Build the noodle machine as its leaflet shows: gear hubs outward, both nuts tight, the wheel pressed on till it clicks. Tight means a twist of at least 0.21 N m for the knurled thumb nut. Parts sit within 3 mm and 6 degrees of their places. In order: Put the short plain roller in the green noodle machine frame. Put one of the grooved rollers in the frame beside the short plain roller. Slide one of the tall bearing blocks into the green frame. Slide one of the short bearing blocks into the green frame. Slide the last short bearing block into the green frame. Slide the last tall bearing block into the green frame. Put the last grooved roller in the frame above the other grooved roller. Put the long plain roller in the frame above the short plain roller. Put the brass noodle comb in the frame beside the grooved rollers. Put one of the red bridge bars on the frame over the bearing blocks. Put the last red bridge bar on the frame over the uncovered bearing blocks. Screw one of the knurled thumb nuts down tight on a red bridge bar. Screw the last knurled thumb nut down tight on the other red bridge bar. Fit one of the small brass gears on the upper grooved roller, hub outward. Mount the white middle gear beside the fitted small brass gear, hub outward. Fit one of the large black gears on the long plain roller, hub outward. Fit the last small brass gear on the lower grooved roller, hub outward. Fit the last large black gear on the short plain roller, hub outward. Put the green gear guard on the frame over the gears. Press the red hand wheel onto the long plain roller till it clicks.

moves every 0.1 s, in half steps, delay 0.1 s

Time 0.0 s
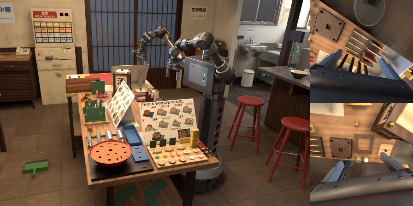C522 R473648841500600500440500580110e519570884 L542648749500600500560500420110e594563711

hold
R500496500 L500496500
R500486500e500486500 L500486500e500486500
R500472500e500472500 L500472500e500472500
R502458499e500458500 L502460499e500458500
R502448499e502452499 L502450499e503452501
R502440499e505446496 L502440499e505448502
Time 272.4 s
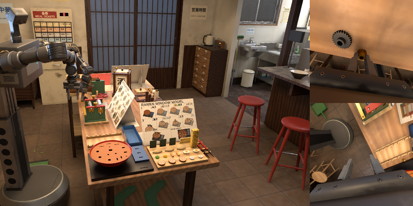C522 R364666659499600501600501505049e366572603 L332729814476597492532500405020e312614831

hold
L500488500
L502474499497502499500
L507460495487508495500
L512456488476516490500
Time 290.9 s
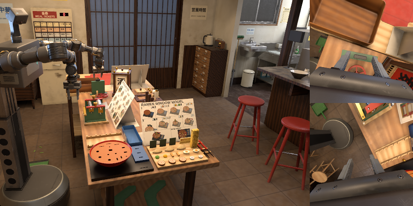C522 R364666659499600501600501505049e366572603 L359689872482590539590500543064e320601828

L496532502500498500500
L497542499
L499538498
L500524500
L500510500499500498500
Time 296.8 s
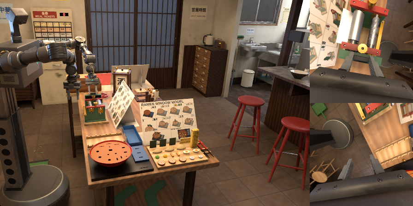C522 R364666659499600501600501505049e366572603 L377688745512591460405500469043e335594816

L498512501
L498510501
L500510500
L499510498
L499510498
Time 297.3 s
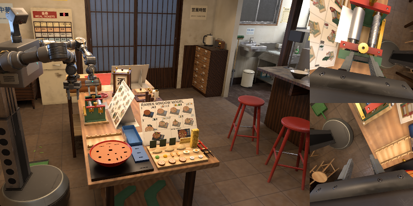C522 R364666659499600501600501505049e366572603 L377691745513591460405500469043e336596816

L497506499
L498506501
L500498500
L500498500
hold
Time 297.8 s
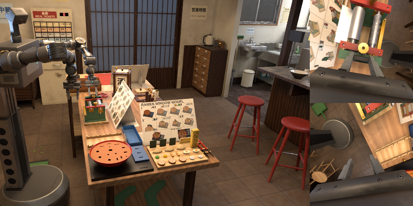C522 R364666659499600501600501505049e366572603 L377692745513591460405500469043e336597815

hold
hold
hold
L497500499500500500510
hold
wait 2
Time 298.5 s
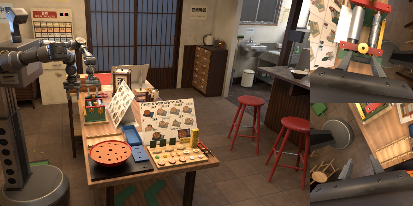C522 R364666659499600501600501505049e366572603 L377692745513591460405500469053e336597815

hold
hold
hold
hold
L497482508
L494464516
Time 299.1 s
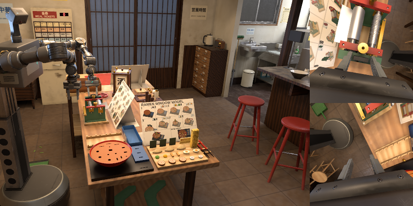C522 R364666659499600501600501505049e366572603 L376692745513591460405500469053e336597815

L488446518
L480438515
L462428498
L445424482
L438428470
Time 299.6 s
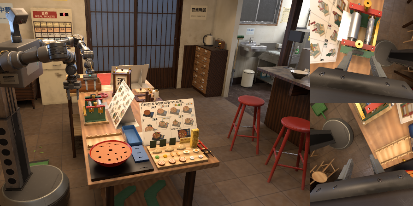C522 R364666659499600501600501505049e366572603 L371678747513591460405500469053e330590820

L443438467e490458502
L455454475
L470468484
L484484492
hold
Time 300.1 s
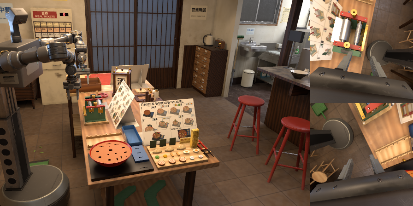C522 R364666659499600501600501505049e366572603 L360666741513591460405500469053e327581822

hold
hold
hold
B502500505
B506500513
B511500524
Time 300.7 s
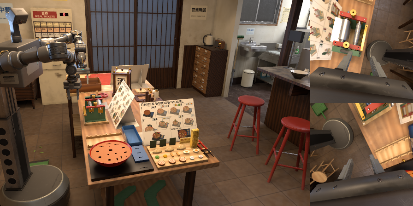C522 R365666660500600501600500507049e368572605 L359665742513591461405500468053e326581823

B515500533
L502502506 B519501543
R502500504 B523501552
R500500504 B526501559
B529502565
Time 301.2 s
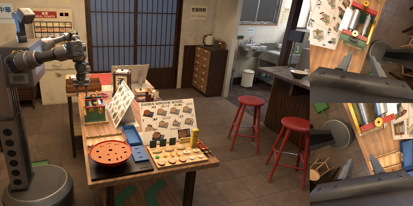C522 R377666680499600501597501523049e390572626 L359665760520591463412500453053e312581834

B532502572
B534502575
R501500502 L499500503 B536503580
B537503584
L497500503500498500500 B537503583
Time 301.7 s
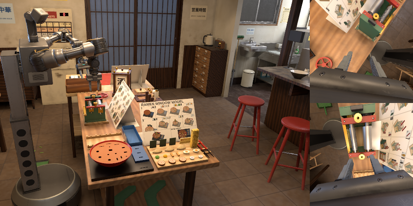C522 R390666714499600501588501547049e413572660 L352665787528591469427500432053e291581845

B537503582
B537503582
B535503579
B534503576
B532503571
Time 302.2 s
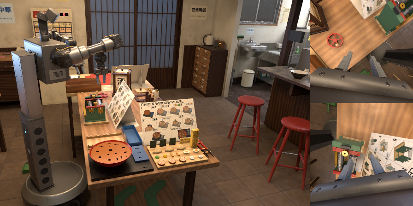C522 R393666757499600500571501571049e431572712 L335665815536591479451500413053e260581853

L499498498 B530502565
B526502557
B522502550
B518501542
R500498496 B515501532
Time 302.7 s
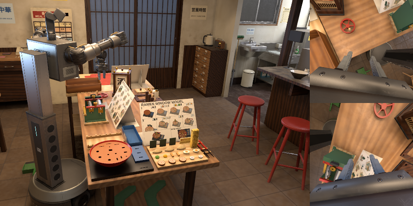C522 R387666790499600500553501585049e434572759 L317665833540591488472500404053e232581852

L501500497500502500500 B511501524
B506501515
R503500497 L504500498
hold
hold
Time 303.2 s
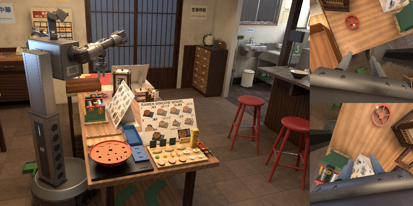C522 R385666796499600500549501587049e434572768 L314666836540591489475499403053e228581851

hold
hold
hold
L500500500
hold
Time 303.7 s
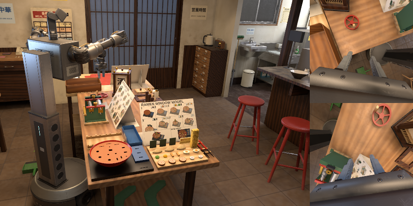C522 R385666796499600500549501587049e434572767 L313665836540591489476500403053e228581851

hold
hold
hold
R498510512501500502500
R497524525504502505540
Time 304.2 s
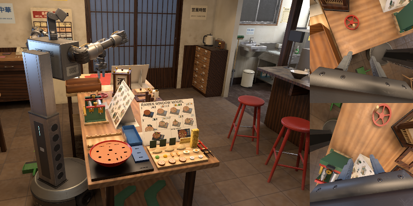C522 R385666796499600500549501587049e434572768 L313665836540591490476500403053e228581851

R496546543506502508540
R494564559507502512540
R488584576511504515535
R485596589515506520500
R482602596516506524500e496598512
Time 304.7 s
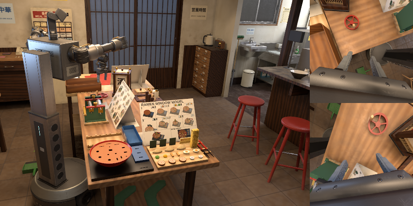C522 R383680809490599505551500586091e434583770 L314665836540591490476500403053e228581851

R483602600517506525500e491598510
R486602603516506524500e479596513
R493600603516504522500e469596515
R496596599513504516500e452588524
R498590590509502511500
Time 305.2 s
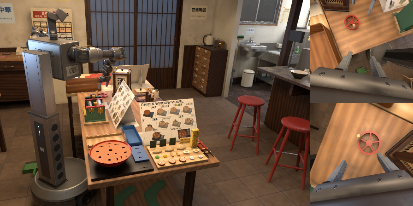C522 R380704833472594517554501584091e430607774 L314665836540591490476500403053e228581851

R496578575
R499566559
R496550538
R494536522
R495518509502502499500
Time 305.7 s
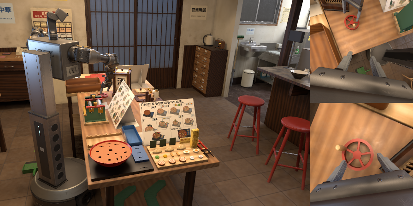C522 R380721847468593520554501584091e414622781 L313665836540591490476500403053e228581851

hold
hold
hold
hold
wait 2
R495510504500504500500
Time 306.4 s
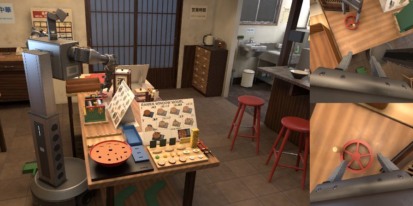C522 R379723848469593520555500583091e412624781 L313665836540591490476500403053e228581851

R491522510500506500500
R488534512500506500500
R487536510
R488534507500502500500
R490528506
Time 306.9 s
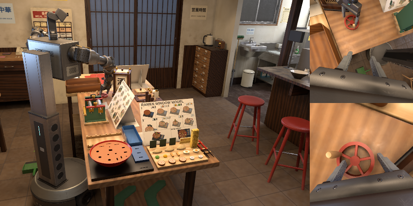C522 R377729850469593521558500582091e406629782 L313665836540591490476500403053e228581851

R495516504
hold
hold
R502500499502500499460
R502500499502500499460
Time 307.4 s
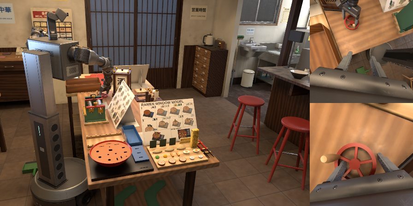C522 R376732851469593522558500581091e401632783 L313665836540591490476500403053e228581851

R500500500500500500460
R500500500500500500460
R501500502500500500460
R500500500500500500460
R500500500500500500460
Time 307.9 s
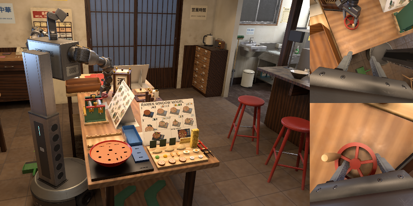C522 R376732851470593522558500581079e402632782 L313665836540591490476500403053e228581851

hold
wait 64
R500484500
R499470498501502502500
R501458493502510504500
R502456480502518506500
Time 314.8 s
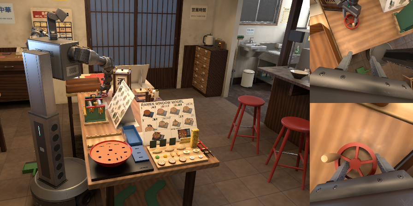C522 R376729850470593522559500581079e404630782 L313665836540591489476499403053e228581851

R511446454504526509500e608468457
R516434428505534513500
R527420402507542517500
R532414385506544519500
R540416377507544521500e627480374
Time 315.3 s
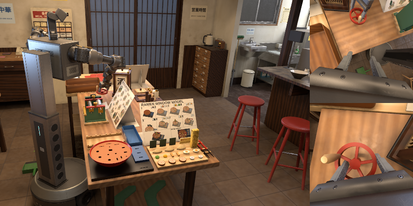C522 R380714836470589535579502562078e430624770 L314665836540591489476499403053e228581851

R540420373507544523500e613480364
R543424374506544526500
R547428372506544526500
R550432371507544527500
R551436368508544529500
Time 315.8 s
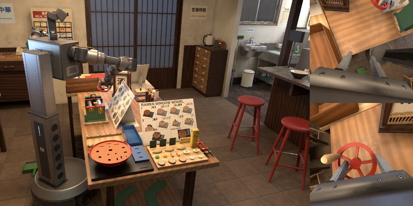C522 R391696806470581551594516530078e456620737 L313665836540591489476499403053e228581851

R551438368507544532500
R551440368507542534500
R551446368508542536500
R553450366509542537500
R551456362510542539500
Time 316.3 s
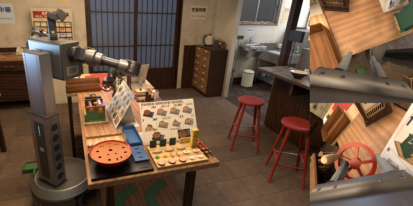C522 R405681771472568568590543494078e463612678 L314665836540591489476499403053e228581851

R550462360511542541500
R548472359512542545500e433402350
R544480361511542547500e431406381
R539492358513540551500e440428417
R530504358514540555500
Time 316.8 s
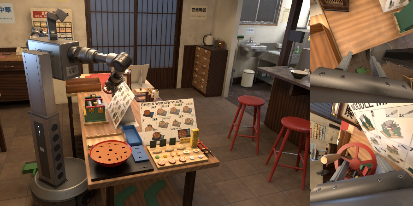C522 R416674737475551583561575473078e448590643 L313665836540591489476500403053e228581851

R521524357513538557500e497494497
R512534367512534556500e530540535
R501532404511522541500
R496522448507510523500
R492514482505504513500
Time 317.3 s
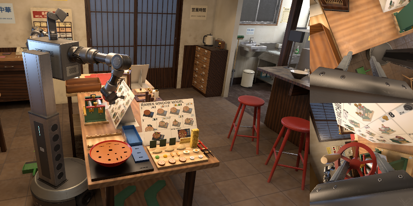C522 R419680710480535592523593470078e450593645 L314665836540591490476500403053e228581851

R493512488502504510500
R492510486502504510500
R495508483501504508500
R495510483504504509500
R496510484504504509500
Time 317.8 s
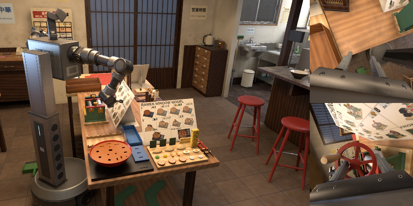C522 R418682706480532593515595471078e453601650 L314665836540591490476500403053e228581851

R496510484504504509500
R496508484503504507500
R495510483501504508500e498536505
R493510483502504510500e491528493
R493510483504504509500e486522482
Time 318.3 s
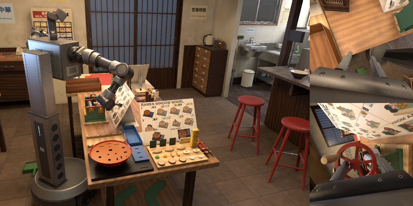C522 R417685702481528594507596473078e454611654 L314665836540591490476500403053e228581851

R494510481504504509500e481516475
R492512482504504509500e479516470
R491516478503504512500e474518468
R489520479503504512500e471524467
R489518479505504511500e470524469
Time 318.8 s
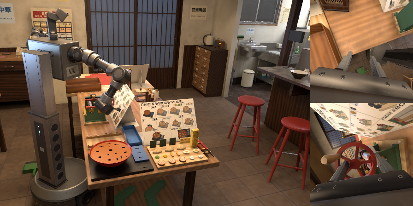C522 R415689697482524595497597475078e450616648 L314665836540591489476500403053e228581851

R487520479505504511500e469526467
R487520479505506511500e468526470
R489520479503506512500e465524469
R487520479504504514500e464524470
R484526478504504516500e456530466
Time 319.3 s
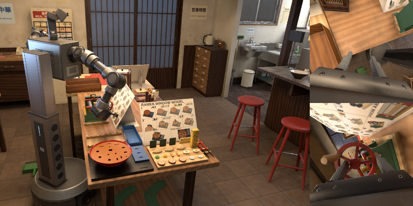C522 R412694692483519597486597479078e442622640 L314665836540591490476500403053e228581851

R470542474508508525500e426554453
R461554473509510531500e403566445
R460548486509508531500e409560453
R469530504507506523500e437538472
R479514524e473514487
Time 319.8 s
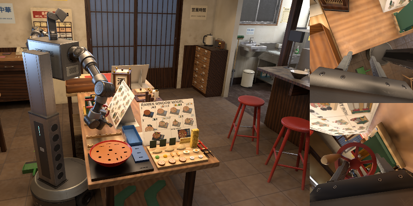C522 R405704687486510598464592486078e424634630 L313665835540591490476500403053e228581851

R486504530e497500499
R494498522500500500500e507494501
Re503496501
hold
hold
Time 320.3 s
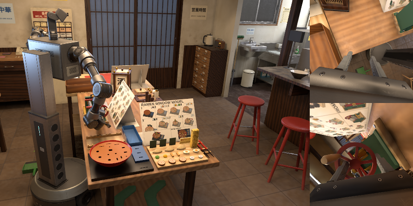C522 R403705691486508599461591487078e421636629 L314665836540591489476500403053e228581851

hold
hold
hold
hold
hold
R502498499500504496500
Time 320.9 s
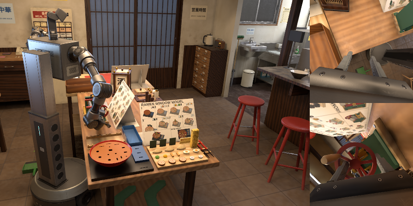C522 R403705691486508599461591487078e421636629 L314665836540591490476500403053e228581851

R504498500501510491500
R504498500502512488500e476500484
R504496498502512490500
R501496497501508493500
hold
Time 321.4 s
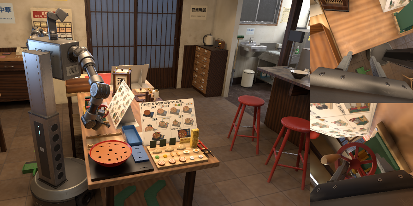C522 R404705691494508600466594490078e418636626 L314665836540591490476500403053e228581851

hold
hold
hold
hold
hold
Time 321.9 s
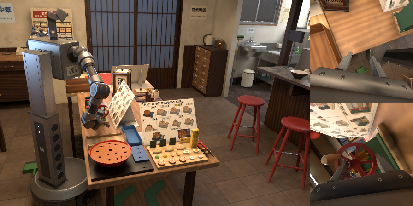C522 R404705691495508600467594491078e417636626 L314665836540591490476500403053e228581851

hold
hold
R499500503
hold
R499498503
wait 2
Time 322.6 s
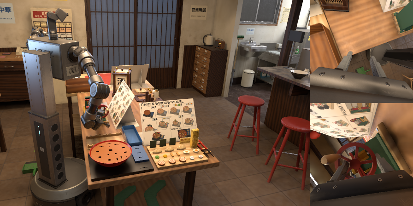C522 R404705691495508600467594491078e417636626 L314665836540591490476500403053e228581851

hold
R499498503
R499498507e498498496
R498498510503500501500e497498497
R496498510e497500499
R496498512
R496498512500500500500
